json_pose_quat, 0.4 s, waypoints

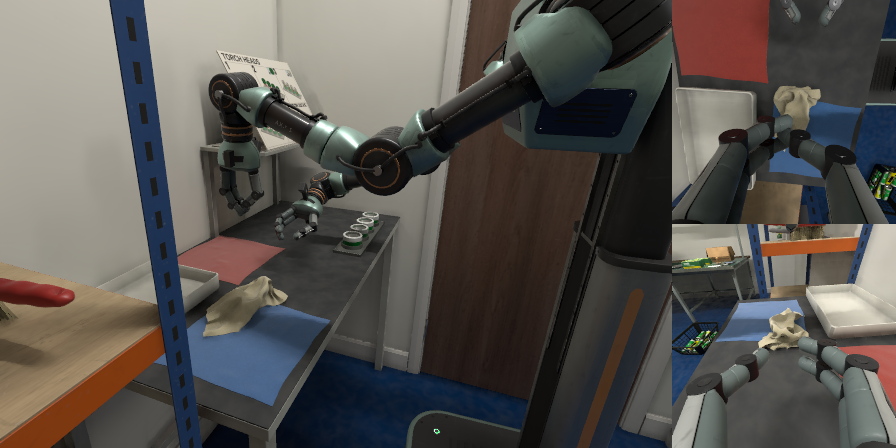R 596 -50 863, 9 94 -34, 100 -10 0, 30, tips 0 -24 145, 12 23 146, -12 23 147. L 632 111 978, 5 -11 -99, -100 5 -6, 0, tips 0 1 142, 12 1 144, -12 1 144. Base. Camera 237 770 1216, 26 -90 -34, -96 -28 3
{"right": {"position": [0.596, -0.050, 0.863], "rotation": [0.387, -0.606, -0.548, -0.427], "gripper": 0.030, "thumb": [0.000, -0.024, 0.145], "index": [0.012, 0.023, 0.146], "middle": [-0.012, 0.023, 0.147]}, "left": {"position": [0.632, 0.111, 0.978], "rotation": [0.018, 0.687, -0.724, 0.058], "gripper": 0.000, "thumb": [0.000, 0.001, 0.142], "index": [0.012, 0.001, 0.144], "middle": [-0.012, 0.001, 0.144]}, "base": [0.000, 0.000, 0.000]}

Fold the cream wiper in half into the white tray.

{"right": {"rotation": [0.387, -0.606, -0.549, -0.427], "middle": [-0.012, 0.023, 0.146]}, "left": {"position": [0.628, 0.118, 0.946], "rotation": [0.014, 0.687, -0.725, 0.046], "gripper": 0.084, "thumb": [0.000, 0.054, 0.146], "index": [0.012, -0.051, 0.148], "middle": [-0.012, -0.051, 0.148]}}
